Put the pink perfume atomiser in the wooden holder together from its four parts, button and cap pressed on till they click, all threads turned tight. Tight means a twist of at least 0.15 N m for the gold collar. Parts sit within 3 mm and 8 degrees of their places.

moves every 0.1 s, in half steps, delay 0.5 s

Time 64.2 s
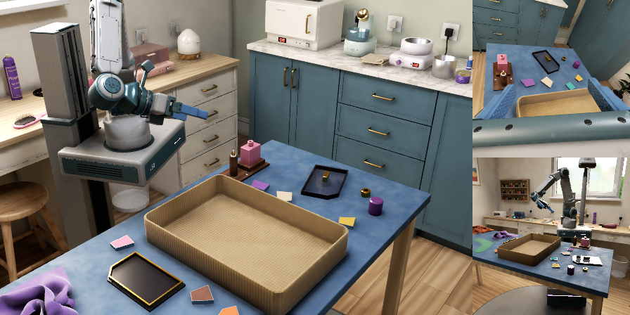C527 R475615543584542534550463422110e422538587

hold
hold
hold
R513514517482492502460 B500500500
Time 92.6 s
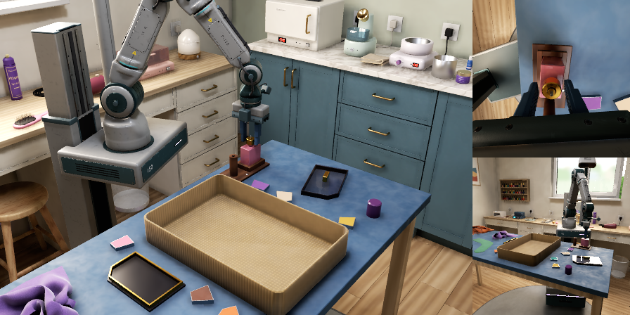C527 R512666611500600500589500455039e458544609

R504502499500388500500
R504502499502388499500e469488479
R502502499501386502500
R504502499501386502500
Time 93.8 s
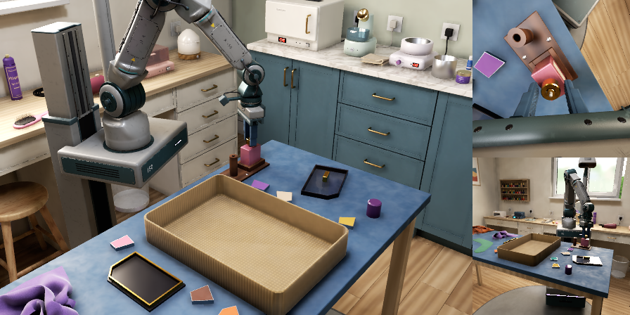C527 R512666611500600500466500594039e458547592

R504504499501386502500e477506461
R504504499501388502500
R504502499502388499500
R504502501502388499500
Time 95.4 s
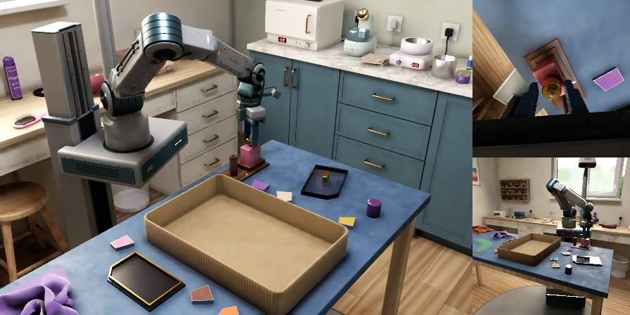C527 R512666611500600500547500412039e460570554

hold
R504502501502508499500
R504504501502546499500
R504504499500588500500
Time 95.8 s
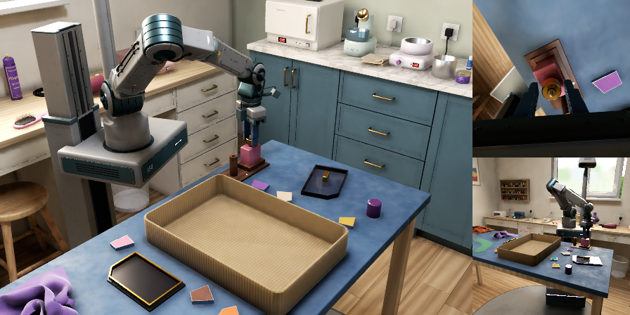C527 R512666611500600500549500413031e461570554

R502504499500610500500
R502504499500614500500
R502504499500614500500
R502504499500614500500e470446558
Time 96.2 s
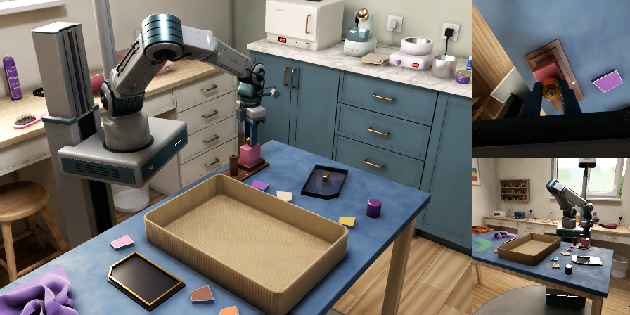C527 R512666611500600500547500412027e460570554

R502504499500614500500
R504504499501616502500
R502504499501616502500
R502504499500614500500
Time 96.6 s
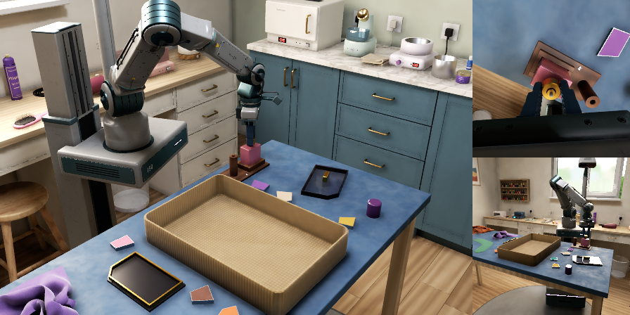C527 R512667611500600500477500403026e459562563

R502504499500614500500
R502504499500614500500
R502504499500614500500
R502504499501614502500
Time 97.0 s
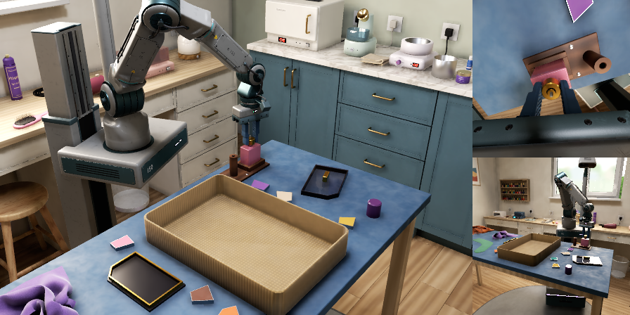C527 R512667611500600500412500452026e459555573

R502504499501614502500
R502504499500616500500
R502504499500616500500e472474544
R502504499500614500500
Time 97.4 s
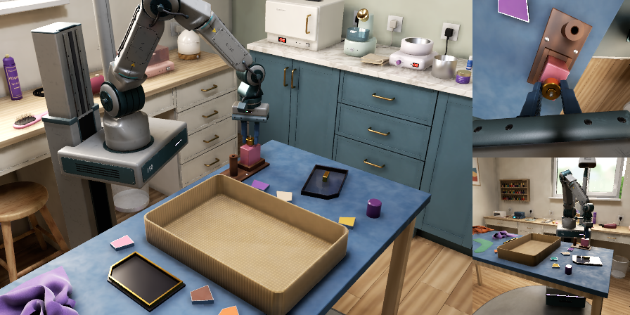C527 R512667611501600500406501533026e458550583

R502504499501614502500
R502504499501614502500
R502504499500614500500
R502504499500614500500
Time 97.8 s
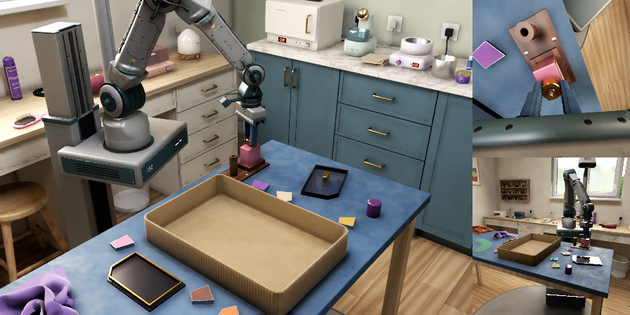C527 R512667611501600500461500592026e458547592

R502504499500614500500
R502504499500614500500
R502504499500614500500
R502504499500614500500e472484527
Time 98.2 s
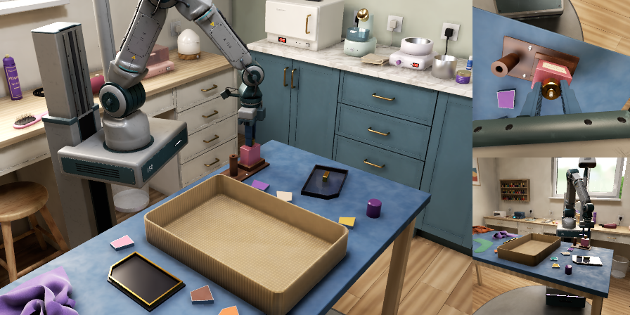C527 R512667611500600500543500590026e458545598

R502504499500614500500
R502504499500616500500
R502504499498616501500
R504504499498614501500
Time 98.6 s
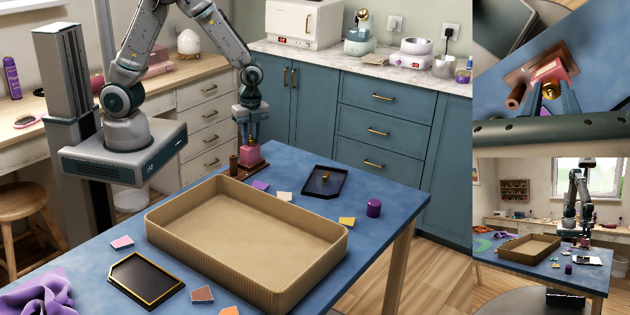C527 R512667611501600500596499529026e459545605

R504504499500614500500
R504502499500606500500
R504502499498568501500
hold
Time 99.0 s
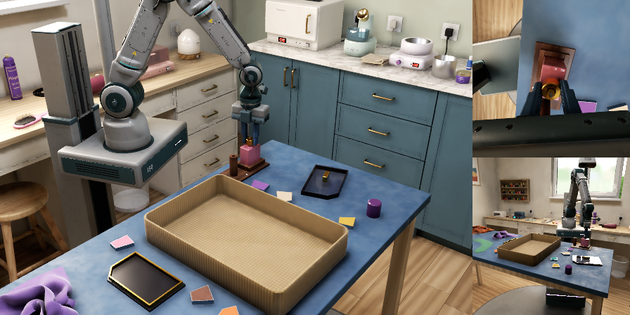C527 R512667611501600500586500448026e459544609

R502502499500504500500
hold
hold
R502502499500500500512
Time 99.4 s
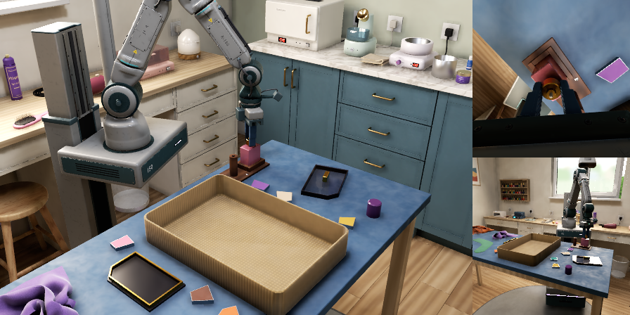C527 R512667611500600501529501404026e459544615

hold
hold
hold
R504504499500492500500
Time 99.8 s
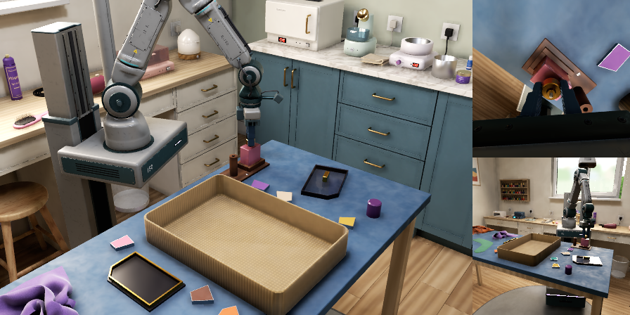C527 R512667611500600500509500400026e459544616

R504502499500454500500
R504502499501414502500
R504500499501392502500
R502502499500388500500
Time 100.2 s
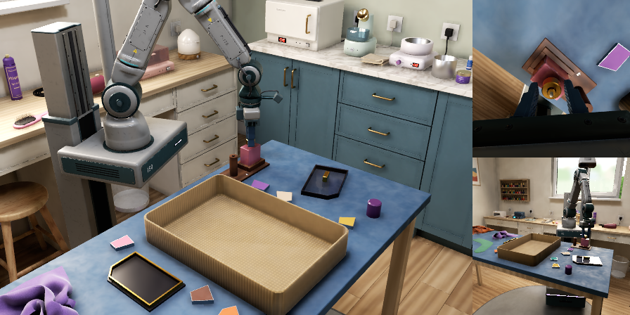C527 R512667611501600500509500400038e459544616

R502502499500388500500
R502502499500388500500
R504504499501388502500
R502504499501388502500
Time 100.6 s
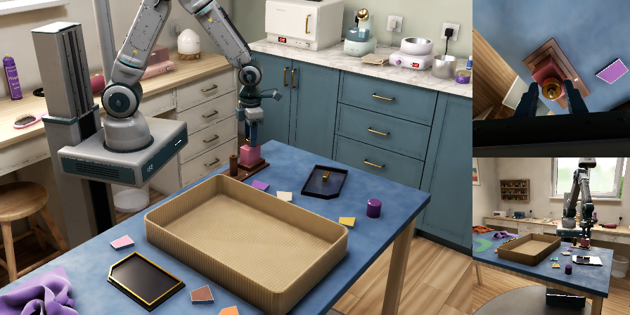C527 R512667611500600500540500408038e459544614

R504502499500388500500
R502502499500388500500
R502502499501388502500
R502504499501388502500e469488479
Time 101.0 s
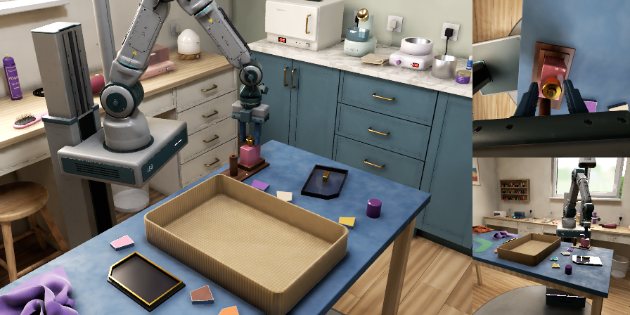C527 R512667611500600500594500466038e459544609

R504504499502388499500
R504502499502388499500
R503502501500388500500
R503502501500388500500
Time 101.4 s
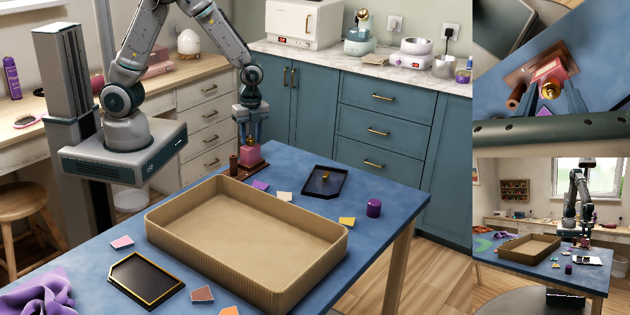C527 R512667611501600500589500546038e459544605

R504502499501388502500
R504502499501388502500
R504504501500388500500
R503504501500388500500e472492476
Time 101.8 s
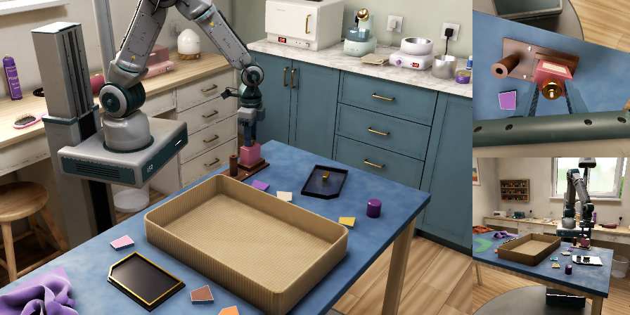C527 R512667611501600500527500596038e458545598

R503502501500388500500
R504502499500388500500
R504504501502388499500
R503504501500388500500
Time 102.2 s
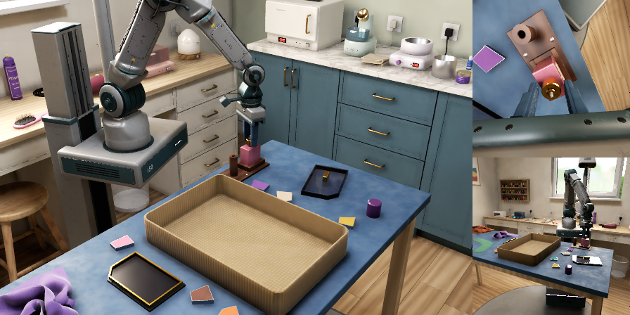C527 R512667611500600500448500585038e458547592

R504502499500388500500
R502502499500388500500e475506460
R504502501502390499500
R504502499502390499500
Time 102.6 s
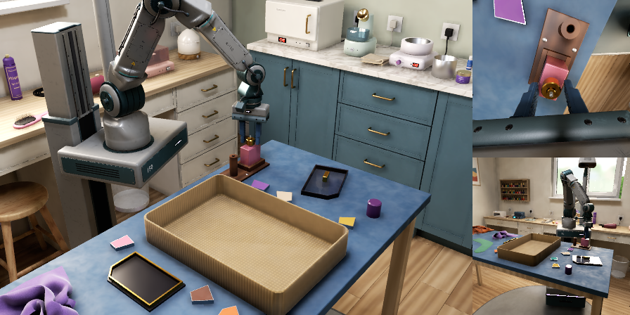C527 R512667611500600500402500520038e458549584

R504502501500388500500
R504504501500388500500
R504504501500388500500
R504502499500396500500
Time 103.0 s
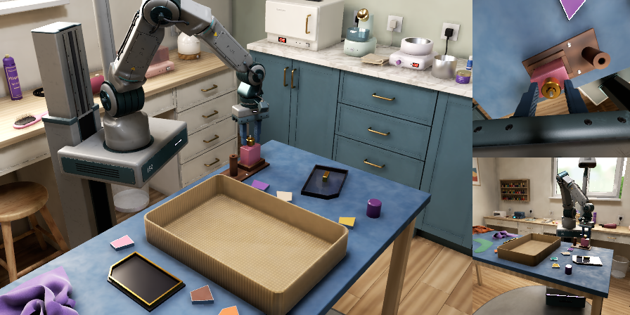C527 R511667611500600500419500442038e459554574

R504502499500434500500
R504502499500474500500
hold
hold
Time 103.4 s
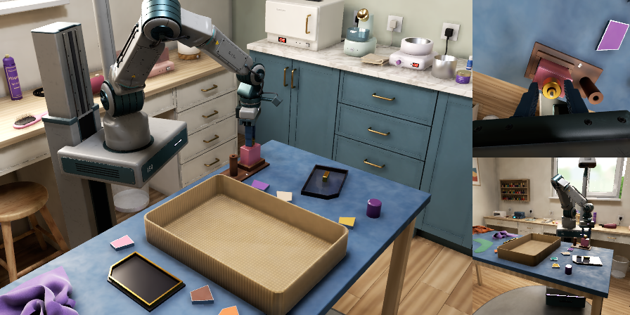C527 R512667611500600500486500401038e459561563

R503504501500502500462
hold
R504502501
hold
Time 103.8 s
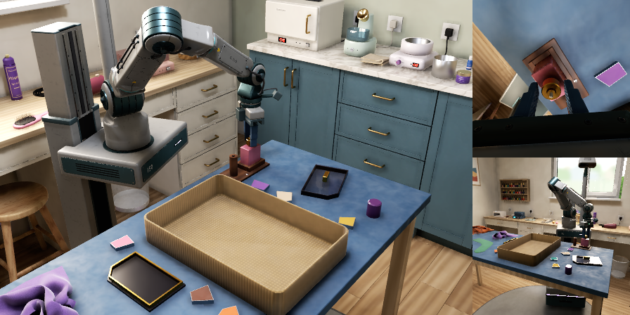C527 R512667611500600500536500407038e460567557

R504502499502508499500
R504502499502546499500
R502504499500586500500
R503504501500608500500e474444552
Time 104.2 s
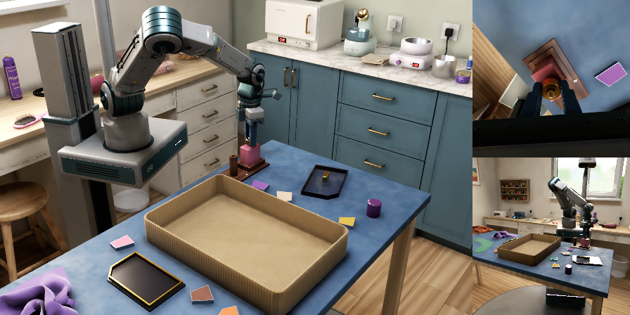C527 R512667611500600499536499407027e460566558

R503504501500612500500
R504504499501612502500
R502504499501612502500
R502504499500614500500
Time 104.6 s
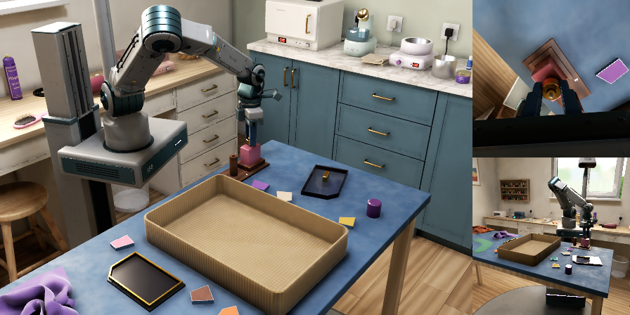C527 R512667611500600500523500403027e460565559

R503504501500614500500
R503504501500612500500
R502504499501612502500
R502504499501612502500
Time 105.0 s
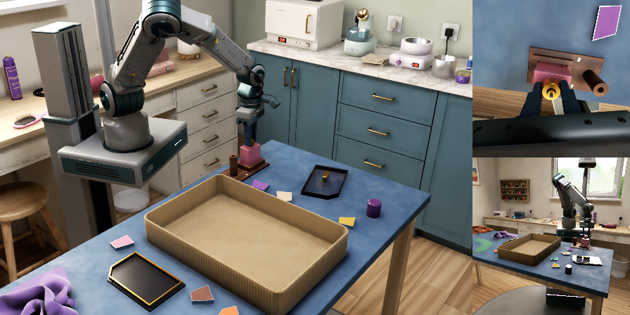C527 R512667611500600500446500416027e459558568

R502504499501614502500
R503504501498612501500
R503504501499612503500
R502504499501612502500
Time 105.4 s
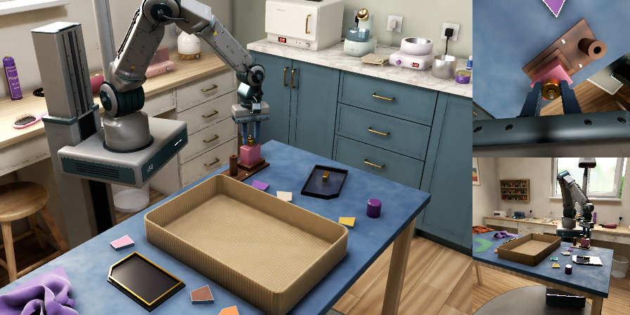C527 R512667611501600500402501482027e459551579

R502504499500614500500e471476543
R502504499500612500500
R502504499500612500500
R502504499501612502500
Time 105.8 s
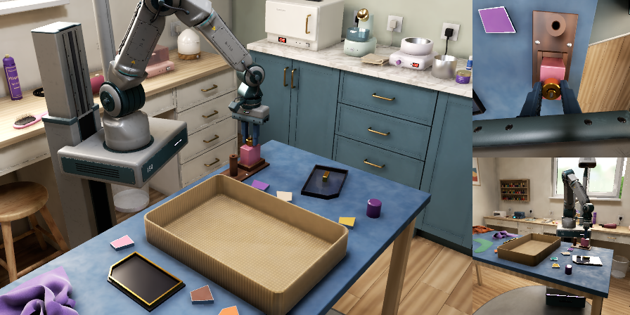C527 R512667611501600500420501560027e459548589

R502504499500612500500
R502504499500612500500
R502504499500614500500
R502504499500614500500
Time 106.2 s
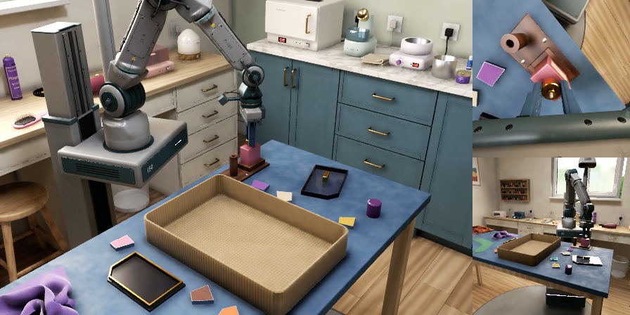C527 R512667611501600500490500599027e459546595

R502504499500612500500
R502504499500612500500
R502504499500612500500
R502504499500612500500e471484526
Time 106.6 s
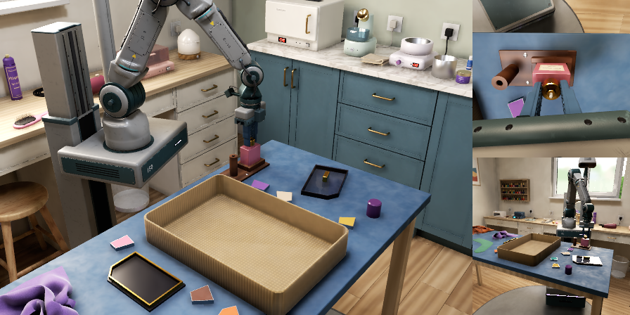C527 R512667611501600500558500582027e459545602

R502504499500612500500
R502504499500614500500
R502504499500614500500
R502502499500614500500
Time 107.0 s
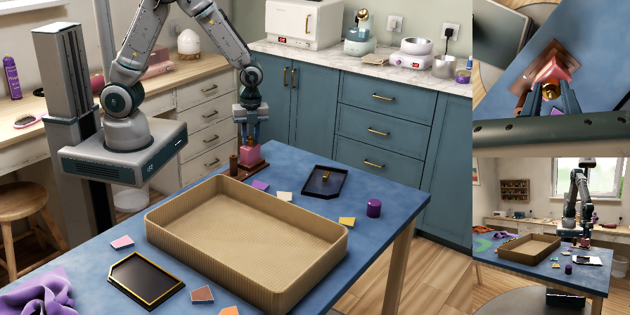C527 R512667611501600500600499503027e459544608

R502502499500608500500
R502502499498572501500
hold
R504502499500506500500
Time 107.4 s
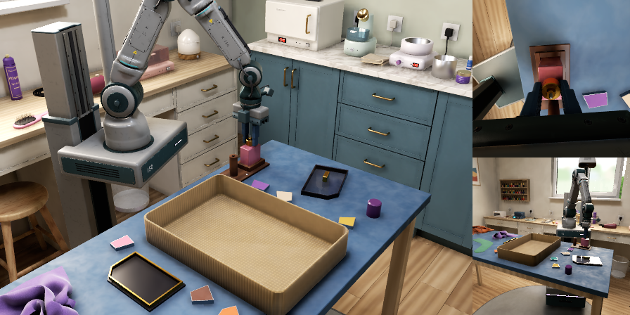C527 R512667611501600500570500429027e459544612

hold
hold
R504504499500502500512
hold
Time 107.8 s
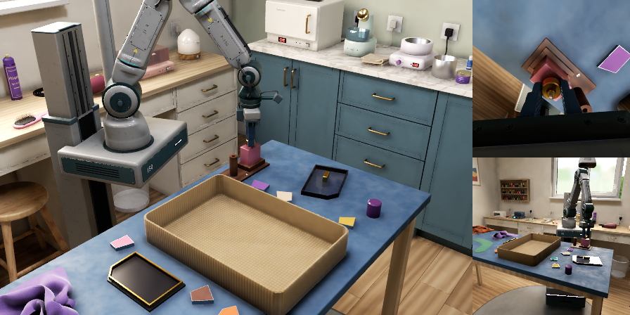C527 R511667611500600500509500400027e460544617

hold
R504502499500500500500
R502496499
R502470499
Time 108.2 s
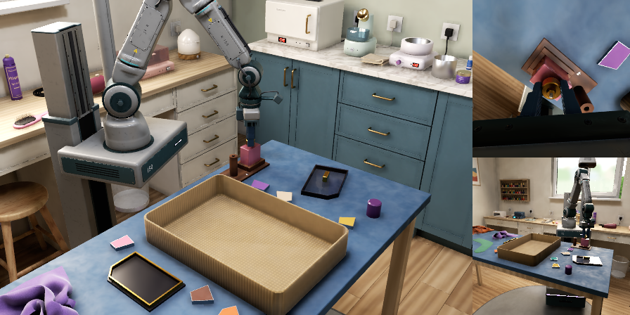C527 R511667611500600500507500400026e460545617

R501442496
R488428479499506498500
R470434458497512499500
R451464435497518497500
